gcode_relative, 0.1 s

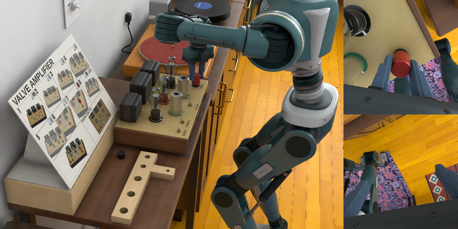R 243 -409 1072, 0 0 -100, 0 -100 0, 110. L 349 38 870, 0 0 -100, -56 -83 0, 29. Base. Camera -240 1680 1848, 32 -77 -55, -91 -41 4

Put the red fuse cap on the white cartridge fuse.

T2 G91 G1 X0.0 Y0.1 Z0.0 A-0.2 B-0.1 C-11.0 S23.0
